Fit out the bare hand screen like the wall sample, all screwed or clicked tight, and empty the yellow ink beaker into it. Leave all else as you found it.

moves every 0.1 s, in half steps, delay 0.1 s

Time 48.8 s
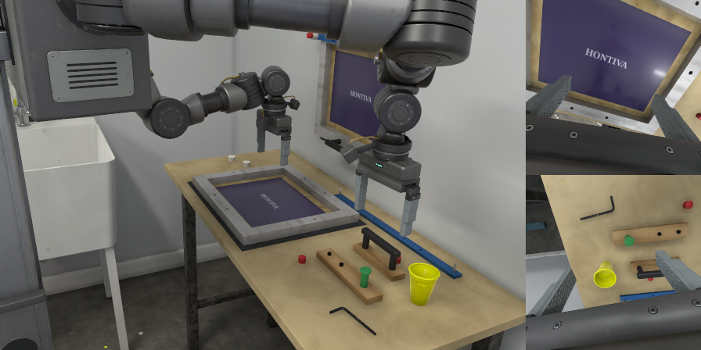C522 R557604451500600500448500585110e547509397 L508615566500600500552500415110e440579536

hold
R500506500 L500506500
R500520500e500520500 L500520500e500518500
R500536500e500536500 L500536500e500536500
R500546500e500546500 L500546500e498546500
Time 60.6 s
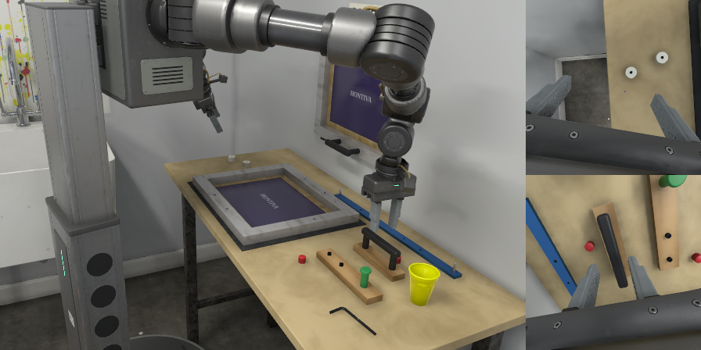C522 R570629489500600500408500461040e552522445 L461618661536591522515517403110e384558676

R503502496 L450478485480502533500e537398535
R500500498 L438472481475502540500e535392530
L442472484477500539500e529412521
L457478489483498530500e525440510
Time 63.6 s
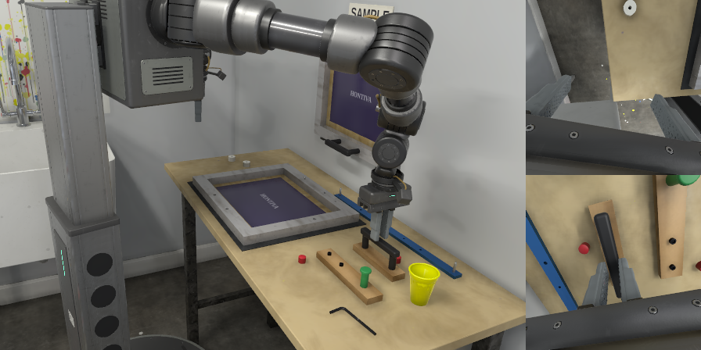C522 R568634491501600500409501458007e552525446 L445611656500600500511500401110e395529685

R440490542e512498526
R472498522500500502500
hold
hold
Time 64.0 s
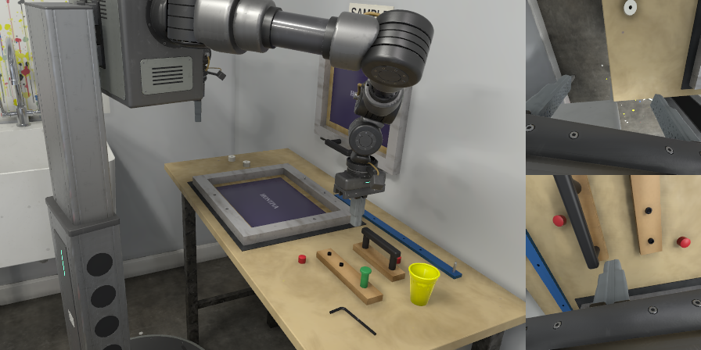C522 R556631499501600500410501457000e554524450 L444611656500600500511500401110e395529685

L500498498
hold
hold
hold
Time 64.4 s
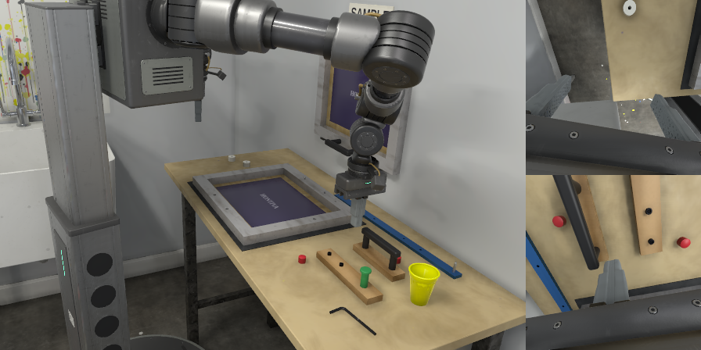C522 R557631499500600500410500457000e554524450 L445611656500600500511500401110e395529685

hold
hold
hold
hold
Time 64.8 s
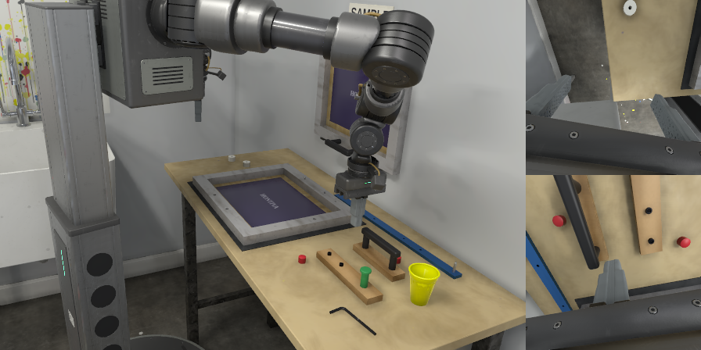C522 R557631499500600500410500457000e554524450 L445611656500600500511500401110e395529685

hold
hold
R516498489500500500540
R535496476
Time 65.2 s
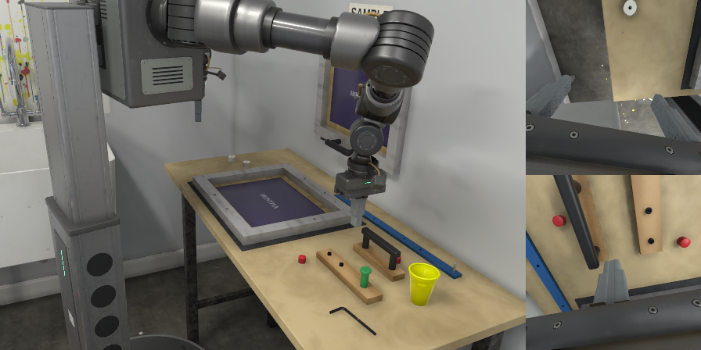C522 R557631498500600500410500457000e554524450 L445611656500600500511500401110e395529685

R547494465
R551494464
R542494471
R528496480
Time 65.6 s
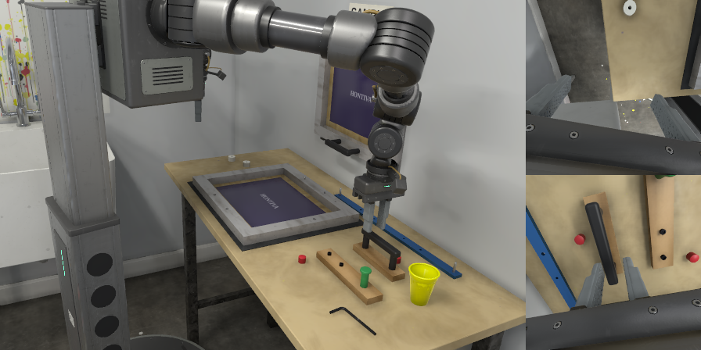C522 R567630491500600500409500457035e552523446 L445611656500600500511500401110e395529685

R514498490
hold
R500500500
hold
R500504500
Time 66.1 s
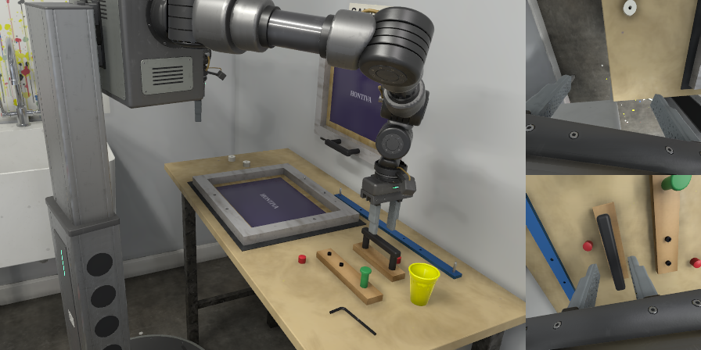C522 R570630489500600500410500457040e552523445 L445611656500600500511500401110e395529685

R500522500
R500542500
R500544500
R500536500
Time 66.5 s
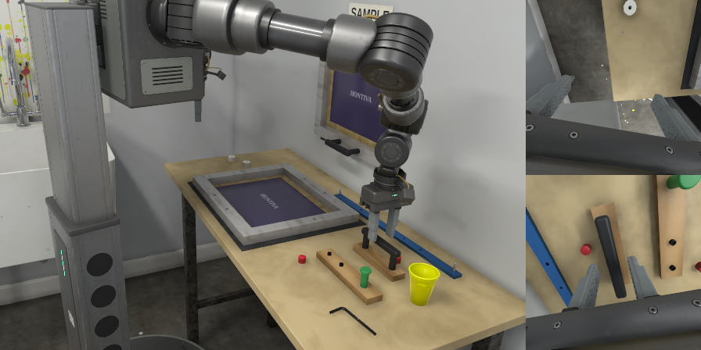C522 R570636489500600500410500457040e552525446 L445611656500600500511500401110e395529685

R500520500
hold
hold
R500498500500500500460
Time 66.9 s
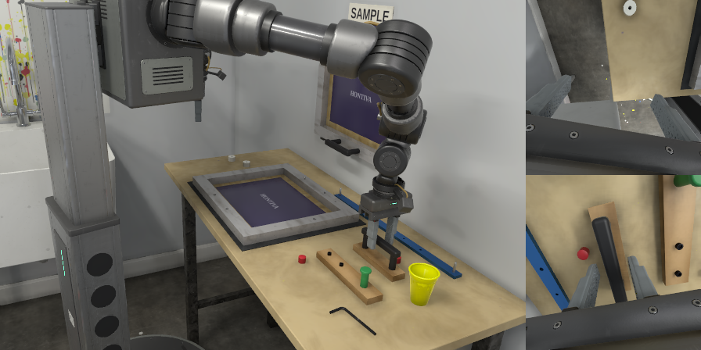C522 R570639489500600500410500457040e553528448 L445611656500600500511500401110e395529685

hold
R500500500
hold
hold
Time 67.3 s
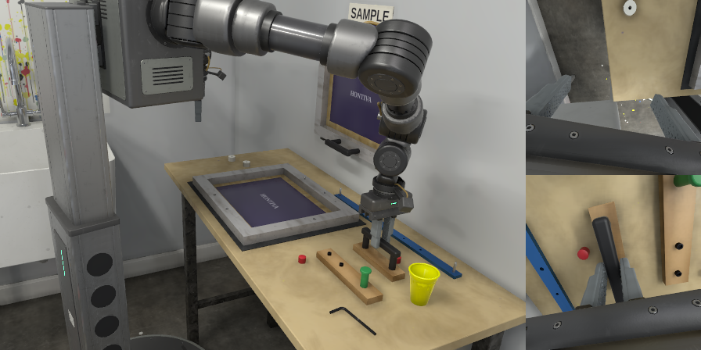C522 R570639489500600500410500457017e553528448 L445611656500600500511500401110e395529685

hold
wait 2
R500496500
R500492500e503490505
R500486500
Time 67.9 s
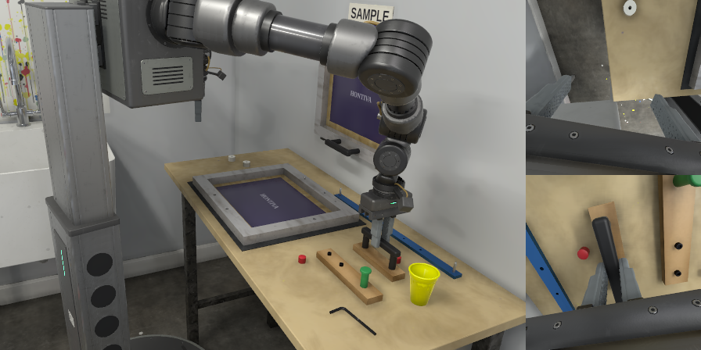C522 R570639489500600500410500457017e553528448 L445611656500600500511500401110e395529685

R500484500
R498482500
R498482500
R500488500
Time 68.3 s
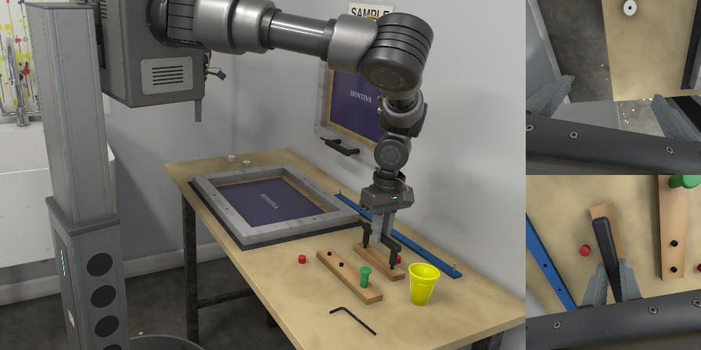C522 R570635489500600500410500457017e553525447 L445611656500600500511500401110e395529685

hold
hold
hold
R482484513
R461468528
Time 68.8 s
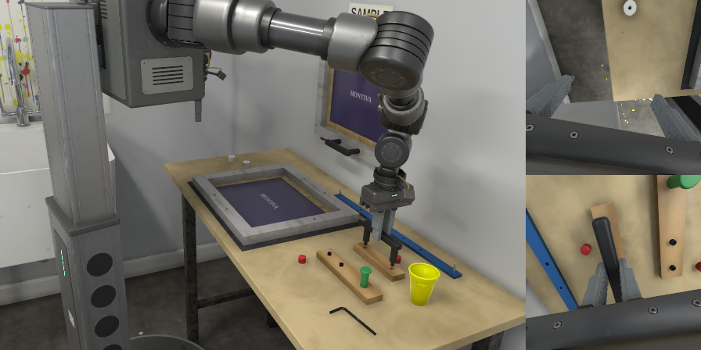C522 R569634490500600500409500458017e552524447 L445611656500600500511500401110e395529685

R438470544
R420482555
R410490562
R410496564e521510565
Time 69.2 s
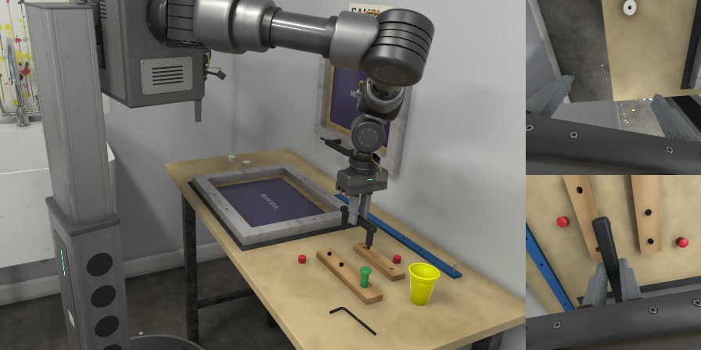C522 R555629500500600500409500457017e554523449 L444611656500600500511500401110e395529685

R412498562e523508577
R410498562
R410500562
R410500562
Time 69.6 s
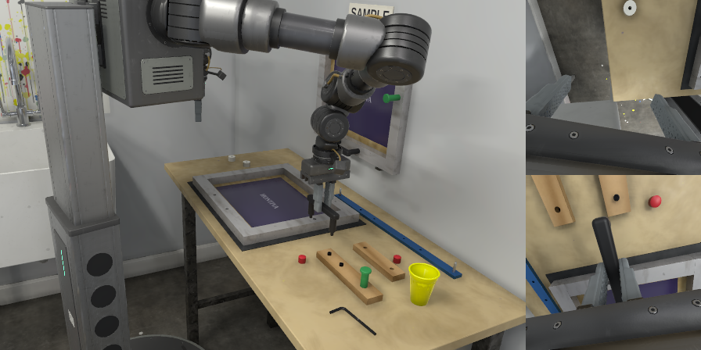C522 R536628513500600500410500457017e558526465 L445611656500600500511500401110e395529685

R410500562
R410500564e499520636
R410500564
R410498562
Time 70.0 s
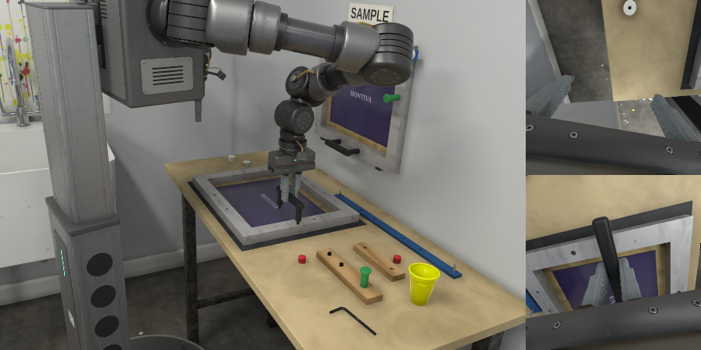C522 R516629527500600500410500457017e560531490 L445611656500600500511500401110e395529685

R408498561
R410500562
R412500562
R410500562e426496637
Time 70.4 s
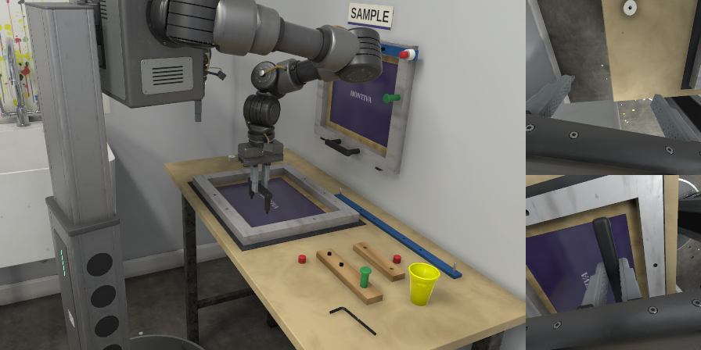C522 R497629541500600500410500457017e553536521 L445611656500600500511500401110e395529685

R413502558e421482629
R422502554
R440504542
R461504526
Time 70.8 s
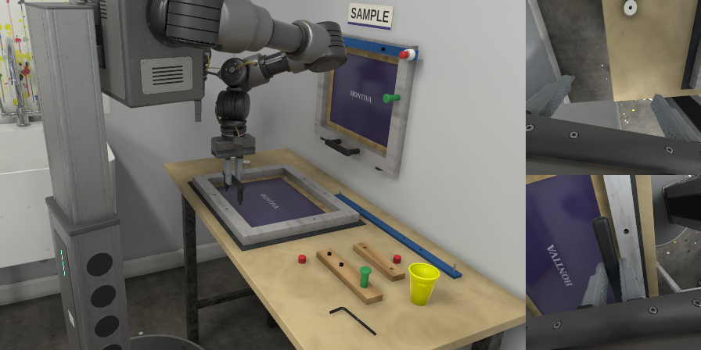C522 R479629553500600500410500457017e536535548 L444611656500600500511500401110e395529685

R482502511
R495502503
hold
hold
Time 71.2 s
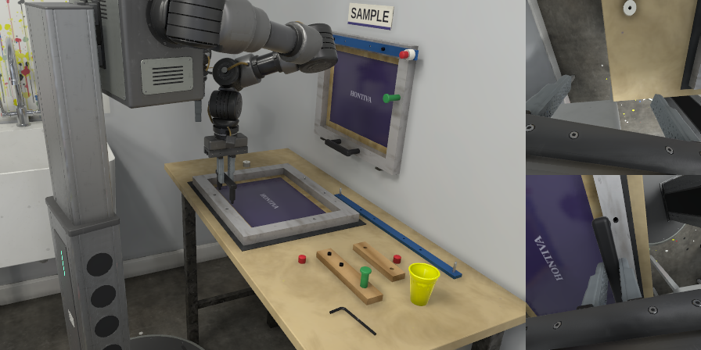C522 R476630556500600500409500457017e531537552 L445611656500600500511500401110e395529685

R489506494500502500500
R477512490
R481512491
R491510494
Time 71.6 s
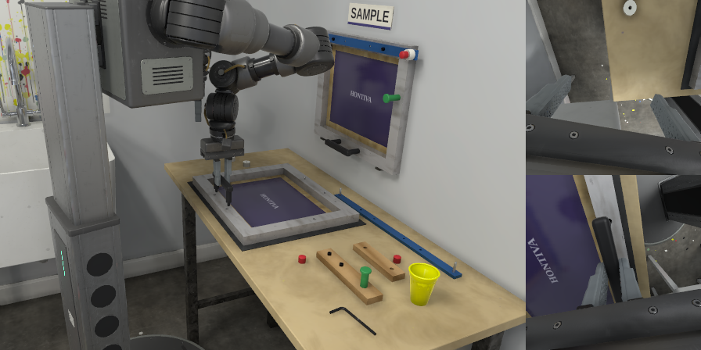C522 R473632555500600500409500458017e529539554 L445611656500600500511500401110e395529685

R498512498
R500512500
hold
R500502500
